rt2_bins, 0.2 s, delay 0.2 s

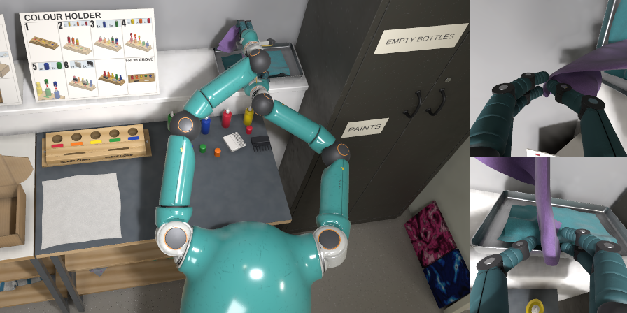R 755 5 197, 91 9 -41, 20 -95 23, 33, tips 0 -25 146, 12 25 147, -12 25 146. L 791 64 376, 92 20 -33, -32 -7 -94, 0, tips 0 6 144, 12 -8 146, -12 -14 146. Base. Camera -498 188 1526, 55 -8 -83, 2 -99 11

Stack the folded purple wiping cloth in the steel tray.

0 128 128 128 128 128 128 219 128 130 128 128 126 128 128 127 128 128 128 128 128 128 128 255 128 128 128 128 128 128 128 128 128 128 128 128
